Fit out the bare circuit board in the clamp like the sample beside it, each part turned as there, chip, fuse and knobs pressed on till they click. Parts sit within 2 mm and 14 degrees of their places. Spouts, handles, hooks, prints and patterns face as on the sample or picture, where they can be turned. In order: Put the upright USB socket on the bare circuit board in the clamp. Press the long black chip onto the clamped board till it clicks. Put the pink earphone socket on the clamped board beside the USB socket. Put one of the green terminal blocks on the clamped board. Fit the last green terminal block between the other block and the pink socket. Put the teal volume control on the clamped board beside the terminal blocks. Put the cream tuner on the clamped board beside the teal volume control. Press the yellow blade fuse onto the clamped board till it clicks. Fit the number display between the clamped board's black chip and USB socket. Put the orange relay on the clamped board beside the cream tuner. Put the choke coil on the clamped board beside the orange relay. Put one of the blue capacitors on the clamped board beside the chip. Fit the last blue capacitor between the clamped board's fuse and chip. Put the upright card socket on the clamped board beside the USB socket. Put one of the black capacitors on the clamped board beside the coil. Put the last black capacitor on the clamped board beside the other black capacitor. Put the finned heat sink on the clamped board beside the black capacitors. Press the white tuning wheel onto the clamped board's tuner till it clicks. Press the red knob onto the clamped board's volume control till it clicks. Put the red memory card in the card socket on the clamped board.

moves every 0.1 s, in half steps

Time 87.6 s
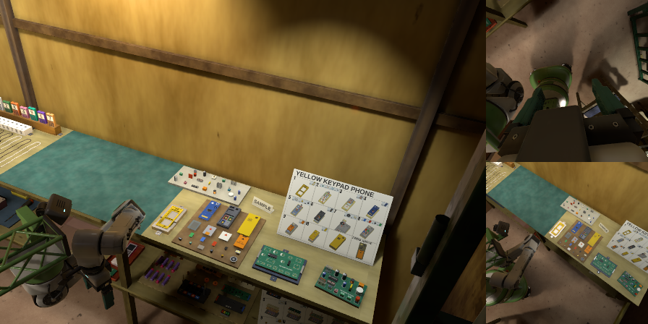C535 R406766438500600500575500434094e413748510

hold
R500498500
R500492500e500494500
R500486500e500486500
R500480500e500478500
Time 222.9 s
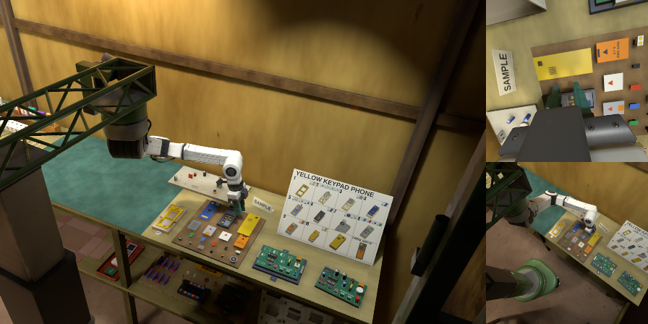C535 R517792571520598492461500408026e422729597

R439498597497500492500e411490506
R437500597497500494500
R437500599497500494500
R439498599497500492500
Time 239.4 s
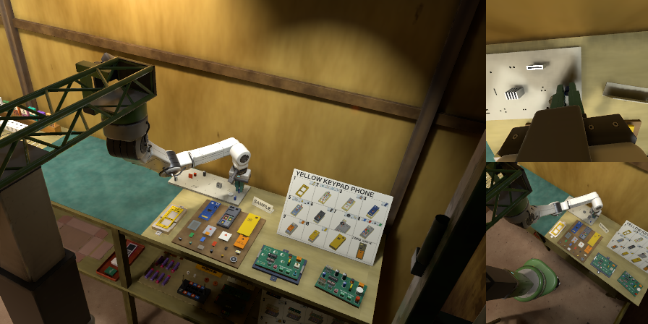C535 R516802623504599513596500471011e436741584

R500466496500522500500
R503456490500532500500
R504456482500536500500
R506460472500540500500
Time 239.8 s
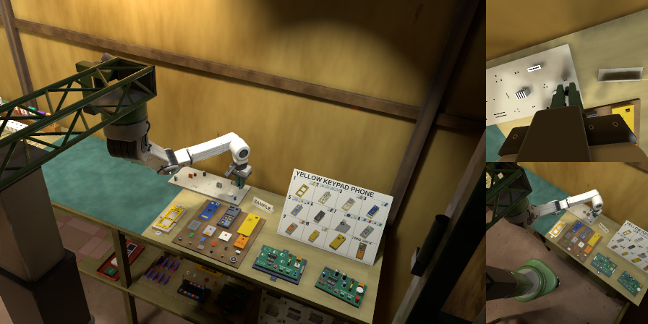C535 R517795621507599512588500452011e434740586

R507466466500540500500
R510476459500540500500e492496505
R510486453500540500500e492498503
R510492451500540500500
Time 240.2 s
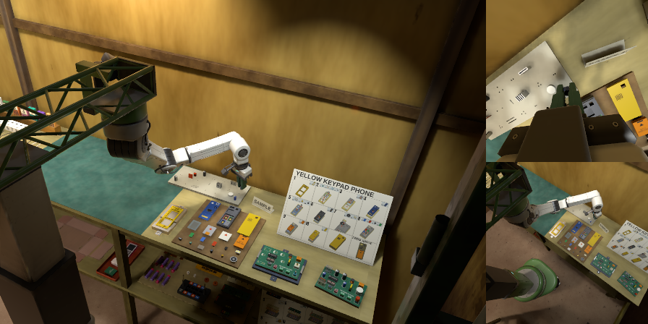C535 R518789613510599510570500429011e432739587

R510496451500538500500
R510498451500538500500
R510500449500540500500
R510500449498540500500
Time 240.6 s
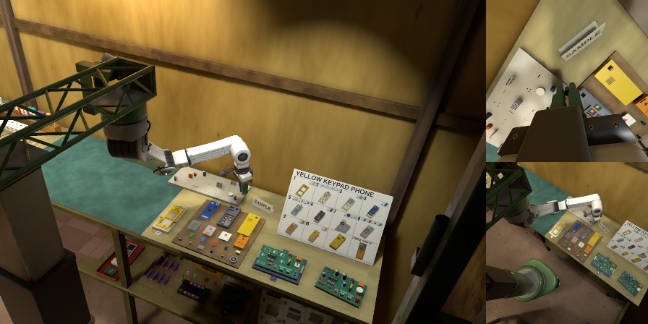C535 R520789603513599507547500412011e431740586

R510500451498540500500
R510500451500540500500
R510500449500538500500
R510500449500538500500
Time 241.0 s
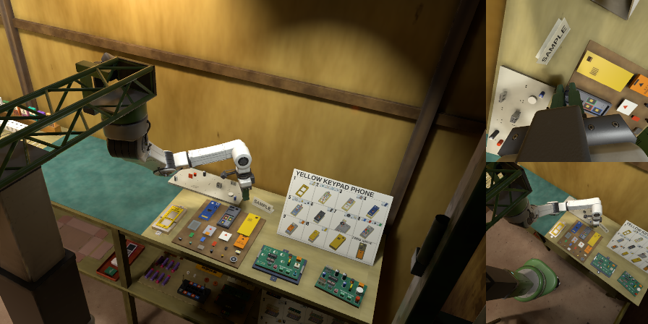C535 R523789591514599502517500401011e432741585

R510498451500540500500
R508498451500540500500e509492507
R508500451500538500500
R508500451500540500500
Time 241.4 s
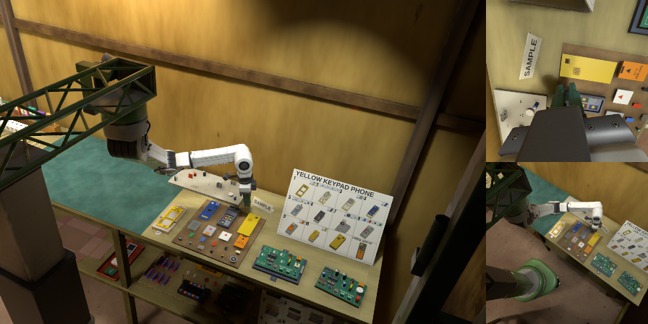C535 R525789580514599499488500401011e433740586

R510498449500540500500
R510498451500540500500
R508500451500540500500
R508500451500538500500
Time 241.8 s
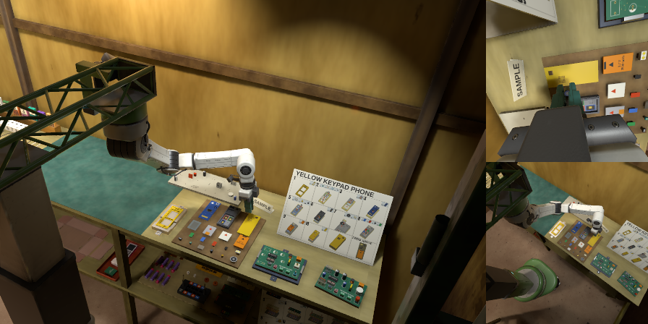C535 R527789570513599495460501409011e437739586

R510500449500538500500
R510500449498540500500
R508500451498540500500
R508498453500538500500
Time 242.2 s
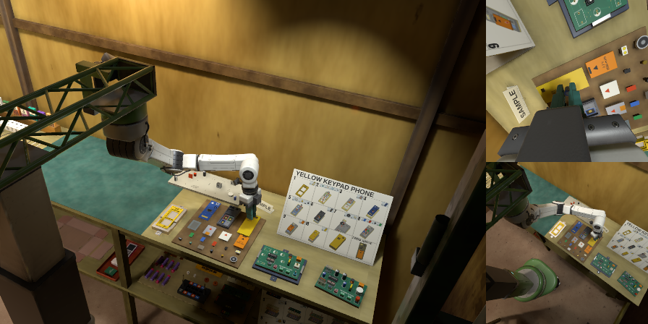C535 R528789561512599491438500422011e441738585

R510498451500540500500
R512500451500540500500
R512500451500540500500
R514500453500538500500e534484497
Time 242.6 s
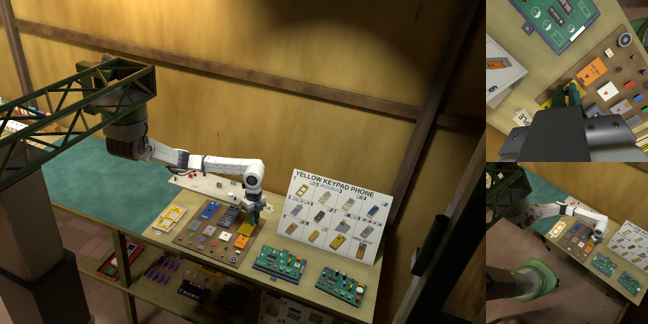C535 R531789549508599488416500446011e448736584

R514498453500538500500e536484497
R514500453500540498500e537486493
R516500451500540500500
R518498453500538500500
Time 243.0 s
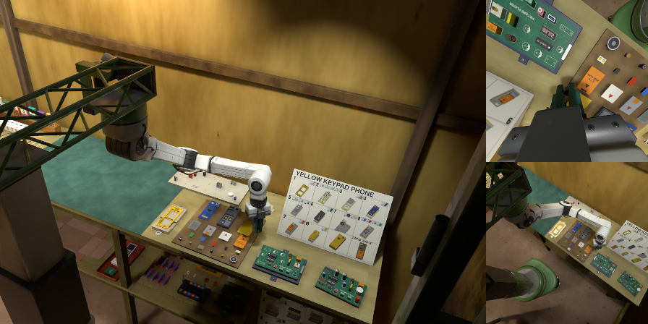C535 R534789539504599487404500472011e456733583

R516498453498538500500
R516500455498540500500
R518504455500540500500
R518508455500540498500
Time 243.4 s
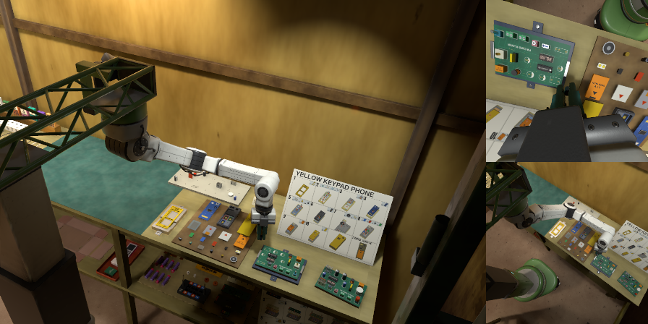C535 R538790530500599485400500500011e464730579

R516514457500538498500
R513524463500538500500
R511532469500538500500
R508536481500534500500
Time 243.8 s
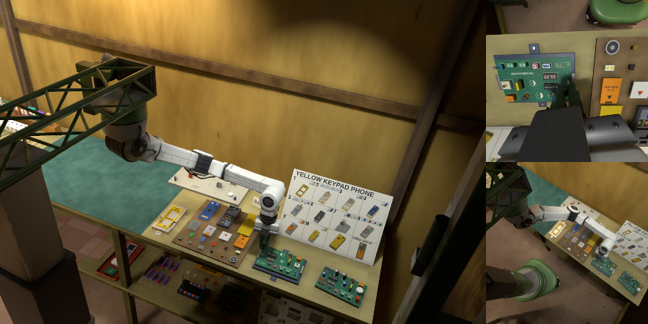C535 R541795522496599486404500528011e471729574

R503536492500526500500
R500528498500516500500
R500516500
hold
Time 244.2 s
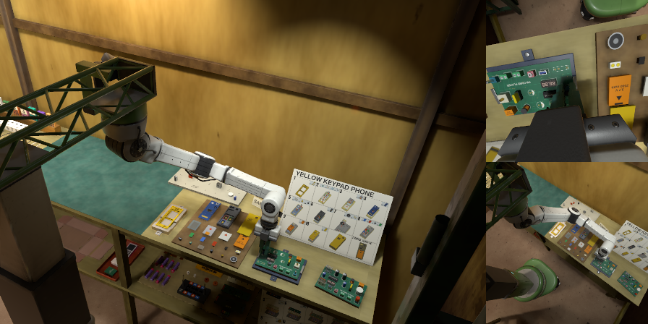C535 R541800522495599486407500537011e473730571

hold
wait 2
R500502498500498500500
R500504498
R500508500
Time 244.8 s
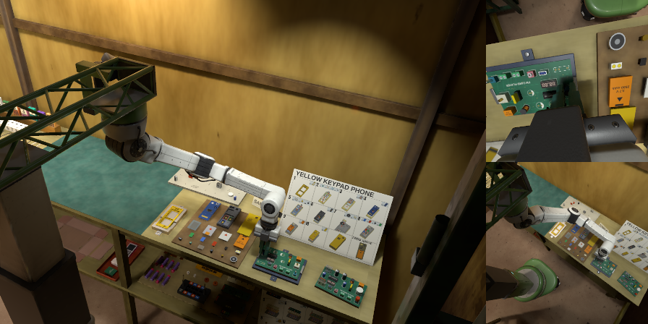C535 R541801522495599486407500536011e473730571

R500508500
R498510500
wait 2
R498504500500500500500
R498498500
hold
R500498500
hold
R500502500
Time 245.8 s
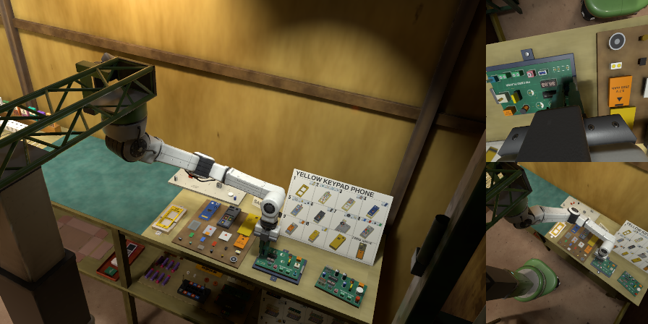C535 R541801522495599486407500536011e473731571

R500506500
R500508500
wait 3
R500500500500500500504
hold
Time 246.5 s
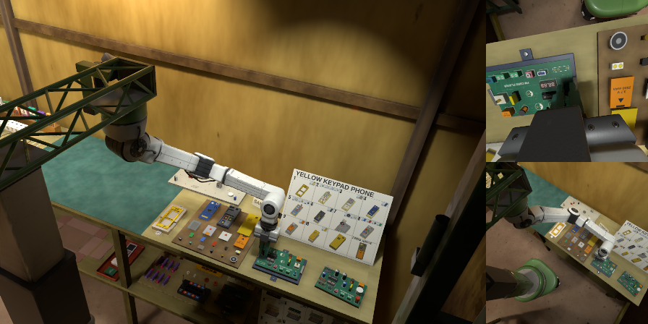C535 R541802522495599486407500536011e473731570

hold
hold
hold
hold
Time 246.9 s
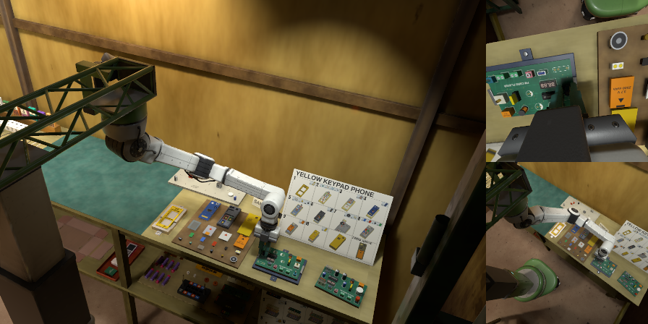C535 R541802522495599486407500536015e473731570

R498478502500496500500e501490512
R495460510500488500509e494484524
R487454533502476498500
R477462556504466500500
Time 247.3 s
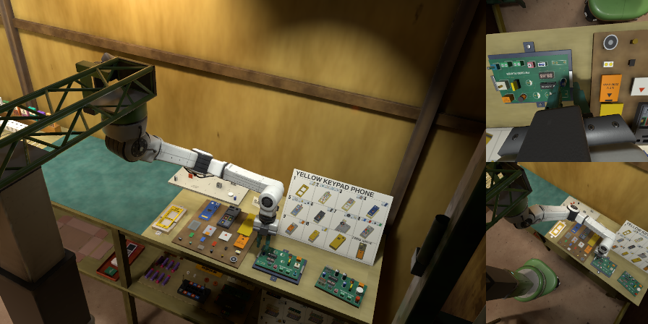C535 R539795526497599486403501525024e471729575

R470478574504462500500
R467490579504460500500
R467498579504460500500
R469500582504462500500
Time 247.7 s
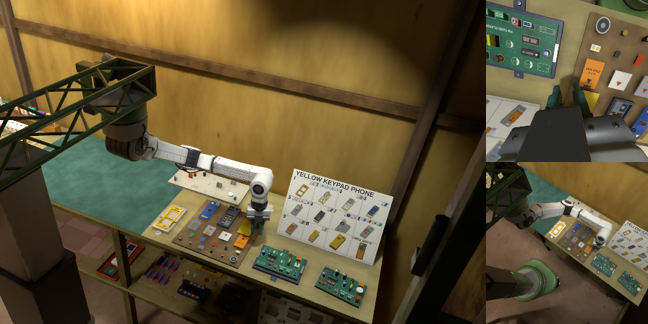C535 R533793543501599489400500496024e458731583

R469500582504462500500
R471500584504460500500
R473500582504460502500
R473500584504460502500
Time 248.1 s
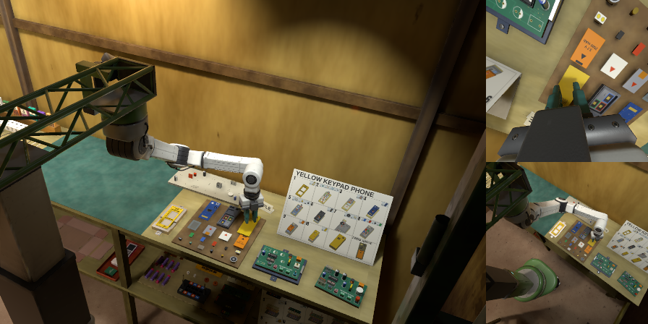C535 R527793560503600492405500468024e447732588

R473500584504460502500e456496520
R473498584504460502500
R475498584504462502500
R475500584504462502500
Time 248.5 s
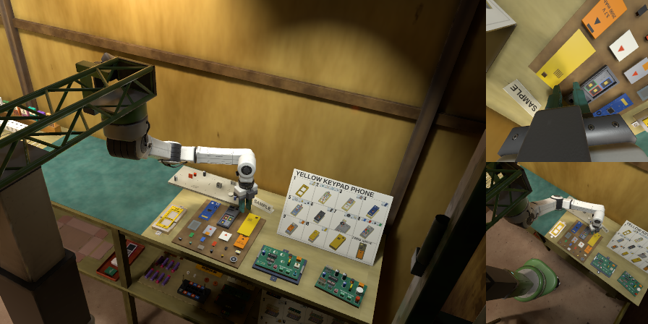C535 R521793578504600495418500442024e438732592

R473500584504460502500
R473500584504460502500
R473500584502460502500
R475502584502460504500
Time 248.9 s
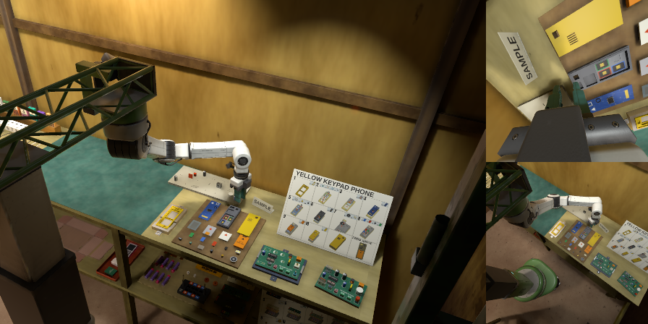C535 R515793596503600498439500421024e431731594

R473508580504462504500
R476516574504464504500
R483528553502470502500
R491534529502478502500e502502498
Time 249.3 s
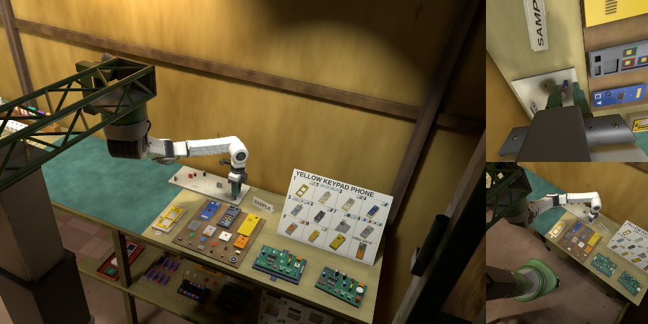C535 R511797609500600499459500409024e430731594

R495526512502488500500
R500512504
R500504500500500500500
hold
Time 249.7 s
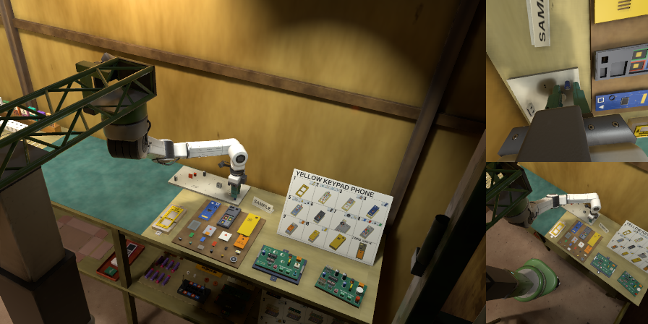C535 R511800610500600500462500407024e430732594

hold
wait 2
R500518500500504500500
R500532500500508500500
R500528498
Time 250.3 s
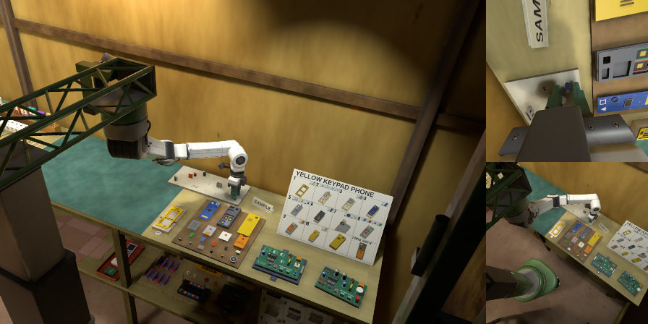C535 R511803611500600500460500409024e431732593

R500514498
hold
hold
R500500500500500500485
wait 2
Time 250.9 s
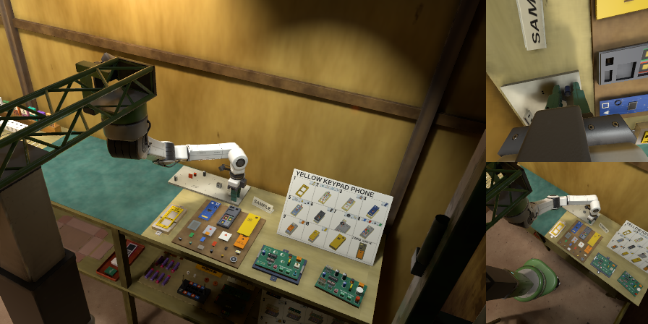C535 R511806610500600500459500409024e431733593

R500498500
hold
hold
R500498500500500500496
